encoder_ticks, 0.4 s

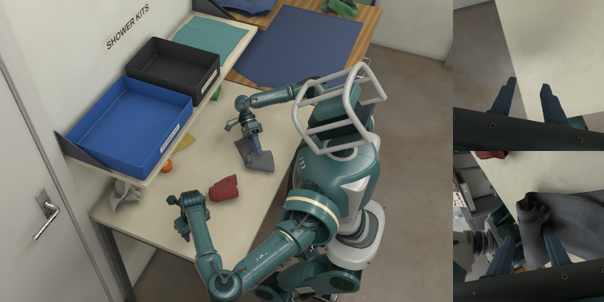R joints 55 52 -68 92 -56 93 -9, 349 -175 831, -59 59 -56, 40 -39 -83, 44. L joints 94 70 -95 120 -91 85 -155, 397 289 888, 6 -3 -100, -43 -90 0, 38. Torso joints 321. Base. Camera -55 982 2255, 28 -59 -76, -91 -41 -1
2670,2639,1278,3097,1414,3111,1941,44,3121,2842,967,3412,1016,3010,282,38,321,0,0,2048

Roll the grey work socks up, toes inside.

2704,2659,1272,3156,1338,3088,1985,44,3121,2842,967,3412,1016,3010,282,38,321,0,0,2048
